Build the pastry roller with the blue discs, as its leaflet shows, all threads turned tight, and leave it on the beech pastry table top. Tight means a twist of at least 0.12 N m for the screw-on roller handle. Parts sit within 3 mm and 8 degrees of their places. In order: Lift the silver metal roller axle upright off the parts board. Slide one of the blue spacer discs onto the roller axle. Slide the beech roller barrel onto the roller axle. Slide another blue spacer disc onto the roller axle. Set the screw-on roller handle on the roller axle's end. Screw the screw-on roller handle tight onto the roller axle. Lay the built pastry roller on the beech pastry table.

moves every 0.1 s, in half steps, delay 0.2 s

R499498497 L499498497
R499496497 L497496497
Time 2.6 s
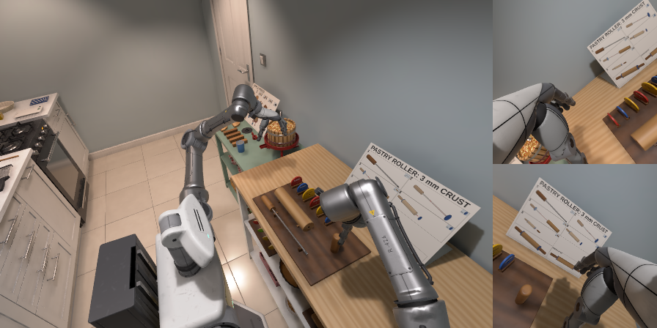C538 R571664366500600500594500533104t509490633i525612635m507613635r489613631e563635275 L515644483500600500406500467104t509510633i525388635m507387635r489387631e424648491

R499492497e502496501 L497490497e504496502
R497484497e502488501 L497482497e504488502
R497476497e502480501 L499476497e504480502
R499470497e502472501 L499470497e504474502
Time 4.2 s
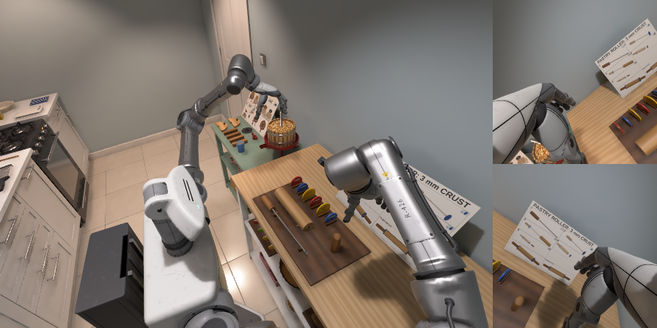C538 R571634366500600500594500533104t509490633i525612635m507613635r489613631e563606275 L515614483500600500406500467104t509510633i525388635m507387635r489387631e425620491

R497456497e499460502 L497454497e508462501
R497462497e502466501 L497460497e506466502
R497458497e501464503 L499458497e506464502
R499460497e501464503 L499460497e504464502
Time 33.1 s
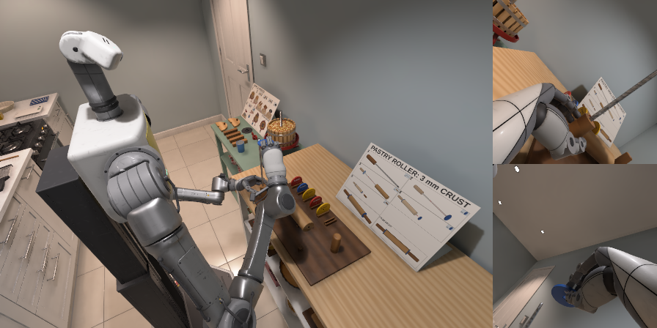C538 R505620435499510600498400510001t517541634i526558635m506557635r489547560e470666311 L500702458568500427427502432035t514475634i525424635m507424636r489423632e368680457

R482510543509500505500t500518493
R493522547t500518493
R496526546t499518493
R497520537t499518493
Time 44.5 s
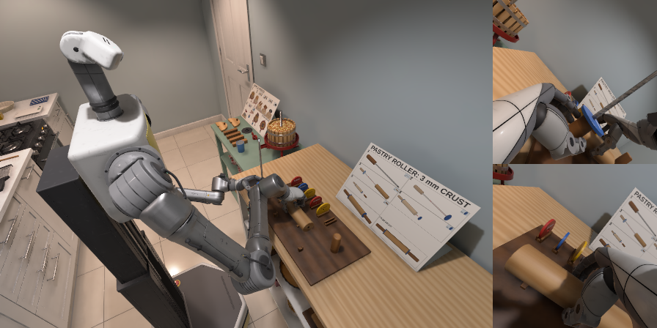C538 R533711435500600500591500542051t513515634i526582635m507582635r489544571e489663338 L500702458568500427427502432035t514475634i525424635m507424636r489423632e368680457

Rt503536491i498481496m499482495r500500497
Rt503535491r500500497
Rt503535491r500500497
Rt503536491r500501497
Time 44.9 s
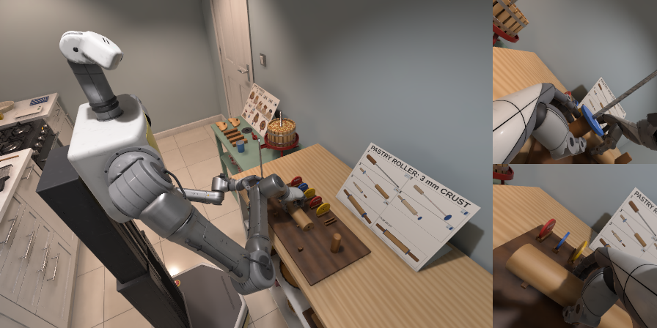C538 R532711435500600500591500542048t513517634i525581635m506581635r489544566e489663338 L500702458568500427427502432035t514475634i525424635m507424636r489423632e368680457

Rt503536490r500501497
R498492499t503536490r500501497
R498482499t503536490r500501497
R501466494t503536490
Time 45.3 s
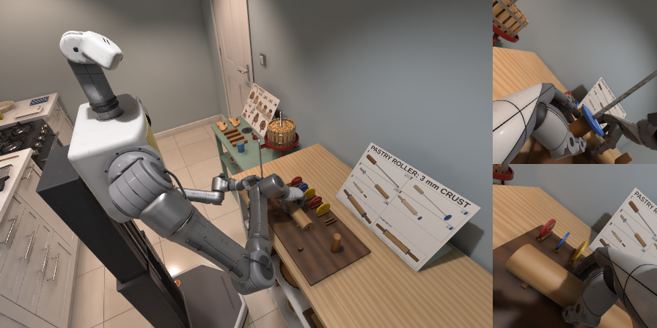C538 R532711435500600500591500542048t513517634i525581635m506581635r489545563e489663338 L500702458568500427427502432035t514475634i525424635m507424636r489423632e368680457

R504452486t503536490r500501499
R507436481502502504500t503536490
R508426482507502509500t503536490e526478480
R506418485513502517500t502536490e527474481
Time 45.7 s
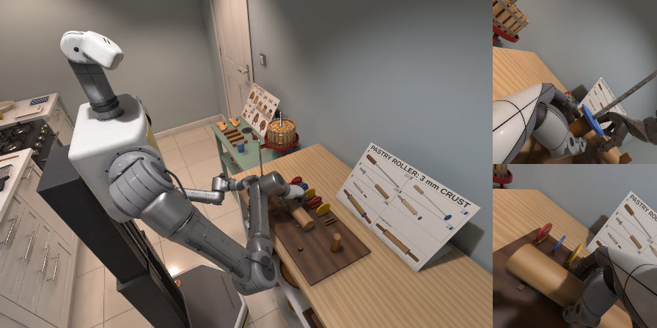C538 R533704433500600500591500542048t513517634i525581635m506581636r489546561e491661336 L500702458568500427427502432035t514475634i525424635m507424636r489423632e368680457

R506414490516504524500t502536490e527476486
R503412495518506529500t502536490e525478494
R502412497519508530500t502536490e524480498
R500410496519508530500t502536490e522480499
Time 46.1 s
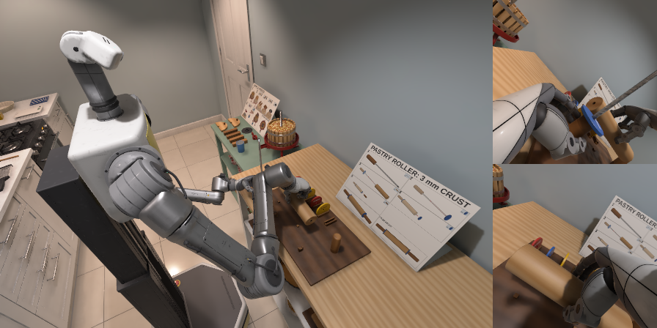C538 R534685431484598512591510539048t513517634i525581635m506581636r489546561e496657332 L500702458568500427427502432035t514475634i525424635m507424636r489423632e368680457

R500410496519508530500t502536490i499482496e521482501
R501412498522508529500t502535490e518484501
R501414498524508526500t502535490e514488499
R499414497526506522500t502535491
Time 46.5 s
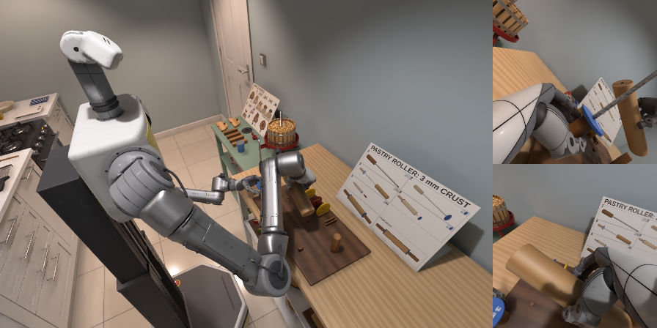C538 R534669431467591526590522537048t513517634i526581636m506581636r489546561e499653332 L500702458568500427427502432035t514475634i525424635m507424636r489423632e368680457

R499414497527504521500t502535491m500482494
R498416496531500518500t502535491
R498420499532498517500t502536491
R496422502534496513500t502536491
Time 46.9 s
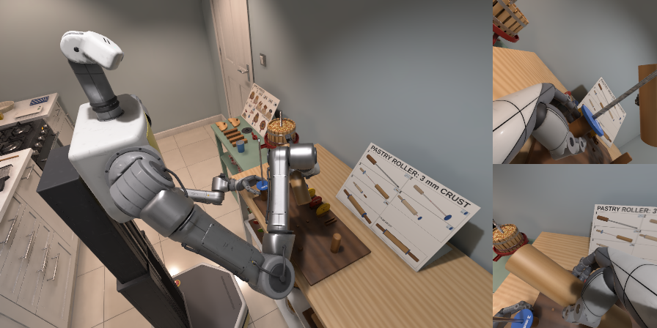C538 R534651431455577545587529539048t513517634i526581635m507581636r489546561e500652330 L500702458568500427427502432035t514475634i525424635m507424636r489423632e368680457

R491424507535496511500t502536491
R487428511534494509500t502536490
R481430517535492507500t502536490
R476430521535490507500t502536490
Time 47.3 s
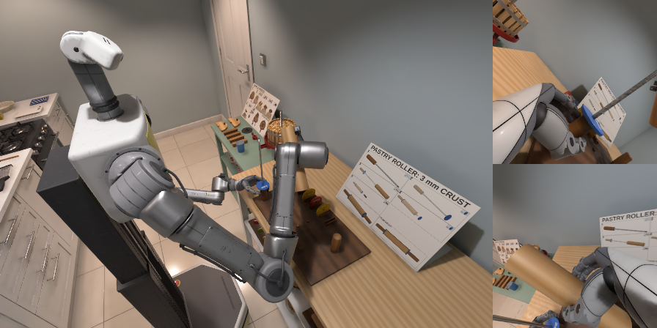C538 R533634433447559560584526548048t513517634i526581635m507581636r489546561e499653331 L500702458568500427427502432035t514475634i525424635m507424636r489423632e368680457

R474432524535490507500t502536491
R472432528537490508500t502536491
R470432527536490510500t502536490
R469430528535492511500t502536490e485518549
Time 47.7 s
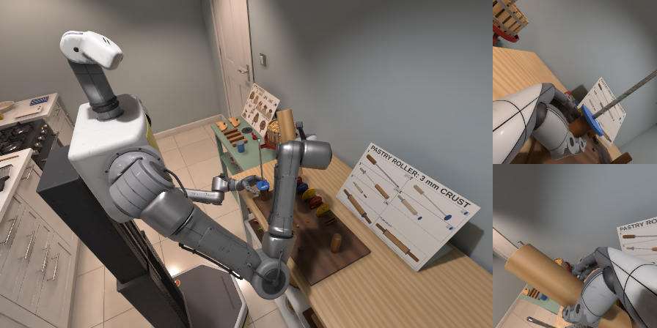C538 R528619438440540569579516559048t513517634i526581635m507581635r489546561e497657336 L500702458568500427427502432035t514475634i525424635m507424636r489423632e368680457

R468428530535492511500t502536490e484518555
R467430529532492512500t502536491e485514554
R464436530530492513500t502536491
R460450528523494511500t502536490
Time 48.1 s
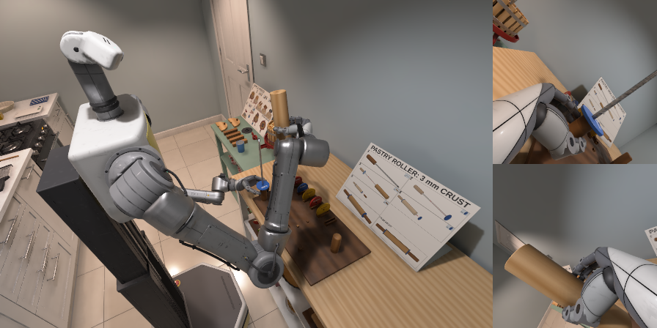C538 R522604444433516572574505567048t513517634i526581635m507581635r489546561e494660347 L500702458568500427427502432035t514475634i525424635m507424636r489423632e368680457

R455468525517496507500t502536490
R451486524t502536490
R449500523503500502500t502536491
R450504522t502536491e480514507
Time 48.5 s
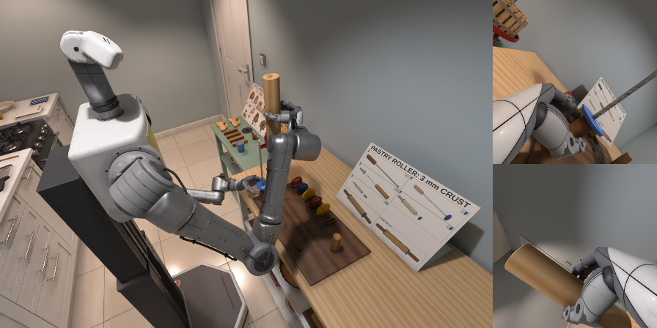C538 R514594450430501571571500570048t513517634i526581635m507581635r489546561e490663355 L500702458568500427427502432035t514475634i525424635m507424636r489423632e368680457

R454506519t502536490e491508492
R463504515t502536490e495504492
R474502508t502536490
R486500504t502536491
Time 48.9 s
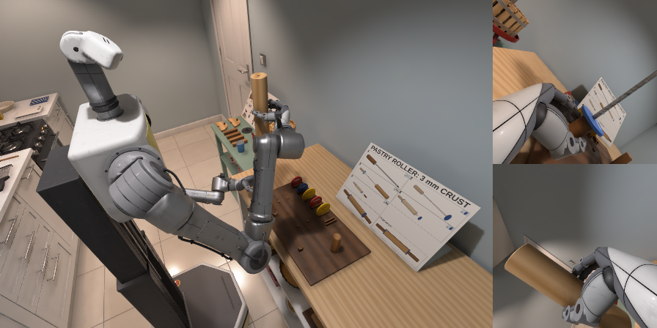C538 R503596456430500571571500570048t513517634i526581635m507581635r489546561e486665355 L500702458568500427427502432035t514475634i525424635m507424636r489423632e368680457

R493500500t502536491
Rt502536491
Rt502536490
Rt502536490
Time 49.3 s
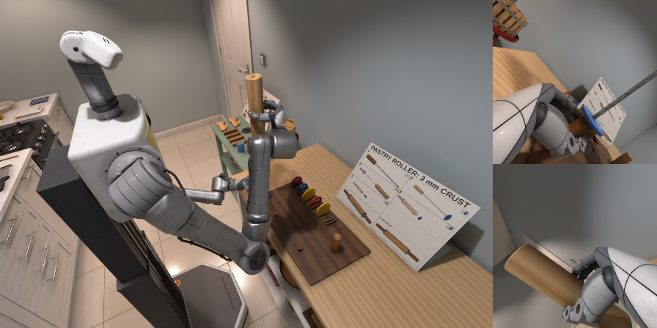C538 R502596456430500571571500570048t513517634i526581635m507581635r489546561e485665355 L500702458568500427427502432035t514475634i525424635m507424636r489423632e368680457

R498500499498500499500t502536491
R498506499497500501500t502536491
R498508499497500501500t502536491
R498506499t502536491
R498506499t502536491
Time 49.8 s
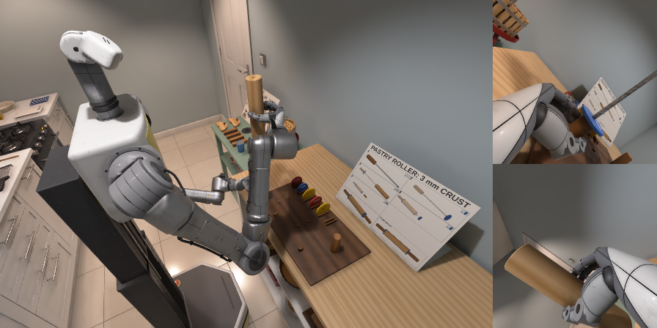C538 R502598456430501571571501570048t513517634i526581635m507581635r489546561e485666355 L500702458568500427427502432035t514475634i525424635m507424636r489423632e368680457

R497506498t502536490
R497504498t502536490
R497502498t502536491
Rt502536491
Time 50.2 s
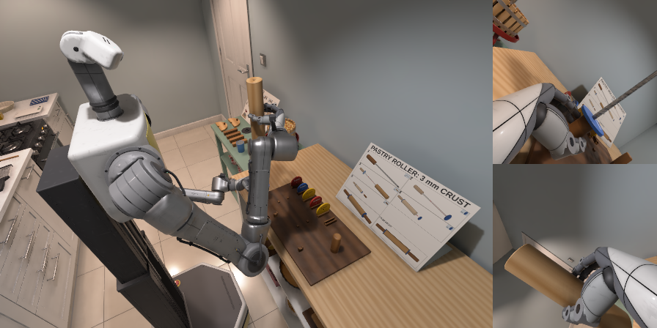C538 R502600456430501571571501570048t513517634i526581635m507581635r489546561e484666354 L500702458568500427427502432035t514475634i525424635m507424636r489423632e368680457

Rt502536491
Rt502536491
Rt502536491
R498498499t502536491
R498504499t502536491
R498514499t502536491
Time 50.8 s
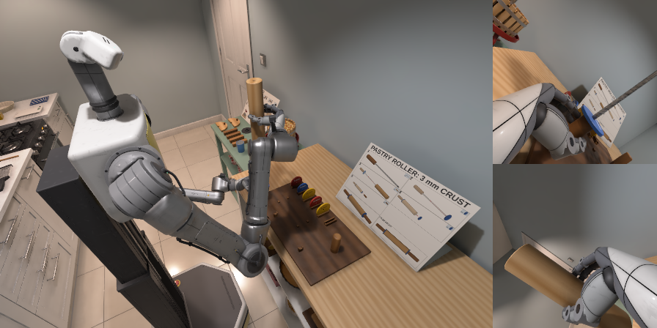C538 R502600456430501571571501570048t513517634i526581635m507581635r489546561e484666354 L500702458568500427427502432035t514475634i525424635m507424636r489423632e368680457

R497524498t502536491
R497534498t502536491
R497550498t502536491
R498564499t502536491
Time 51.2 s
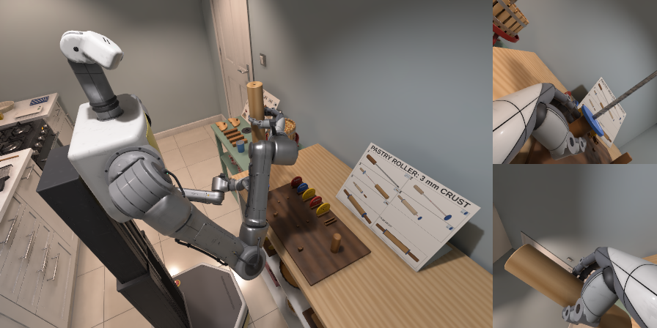C538 R502605456430501571571501570048t513517634i526581635m507581635r489546561e481668351 L500702458568500427427502432035t514475634i525424635m507424636r489423632e368680457

R498576499t502536491
R498580499t502536491e455520478
R497582498t502536491e456518481
R496584500t502536491
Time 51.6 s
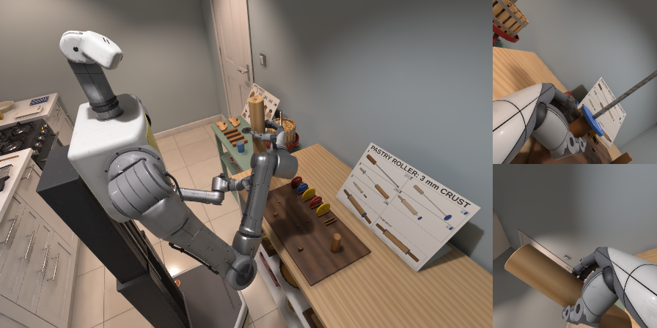C538 R502621456430501571571501570048t513517634i526581635m507581635r489546561e472672346 L500702458568500427427502432035t514475634i525424635m507424636r489423632e368680457

R497582501t502536491
R498582499t502536491
R499582497t502536491
R498582499t502536491
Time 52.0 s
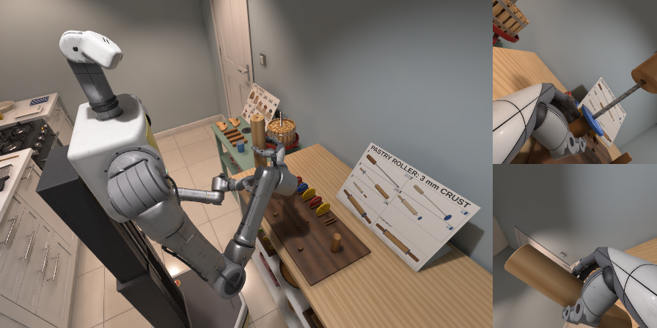C538 R502642456430501571571501570048t513517634i526581635m507581635r489546561e465675342 L500702458568500427427502432035t514475634i525424635m507424636r489423632e368680457

R498578499t502536491
R497572498t502536491e479508499
R498552499t502536491
R498532499t502536491
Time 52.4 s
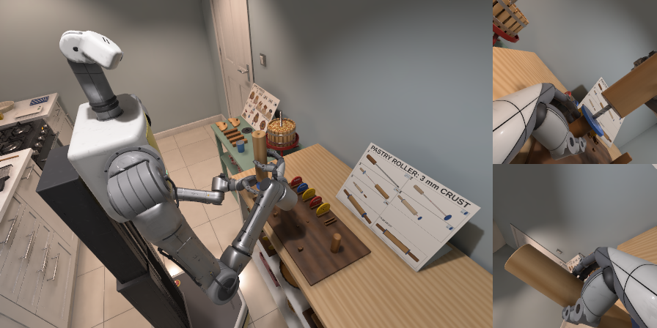C538 R502657456430500571571501570048t513517634i526581635m507581635r489546561e460677340 L500702458568500427427502432035t514475634i525424635m507424636r489423632e368680457

R498518499t502536491
R498512499t502536491
Rt502536491
Rt502536491
